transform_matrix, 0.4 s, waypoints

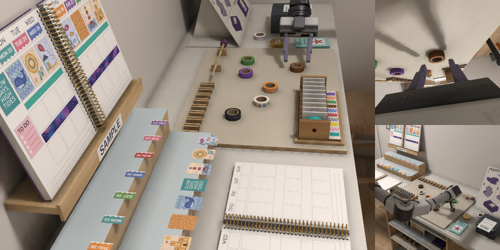R 656 -186 49, -11 67 -74, -99 -16 0, 54. Camera 442 1105 647, 35 -77 -53, -93 -37 -8
matrix: 0.124 -0.986 -0.108 0.656 -0.727 -0.164 0.667 -0.186 -0.675 -0.005 -0.738 0.049; gripper: 0.054

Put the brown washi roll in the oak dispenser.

matrix: 0.125 -0.986 -0.107 0.656 -0.727 -0.164 0.666 -0.186 -0.675 -0.005 -0.738 0.027
